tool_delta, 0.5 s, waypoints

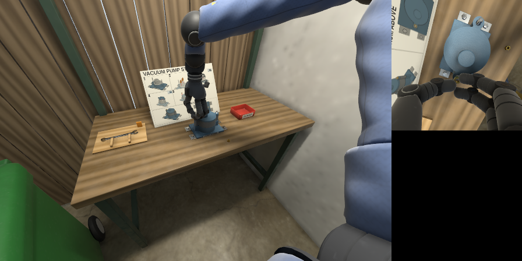R -6 373 568, -1 100 -1, 63 0 -78, 0, tips 0 -12 158, 15 13 160, -15 5 158. Base. Head -13 39. Camera 474, 0 63 77, 100 0 0

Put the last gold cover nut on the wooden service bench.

R500501482t500505498i500493497m500500500 B500500500
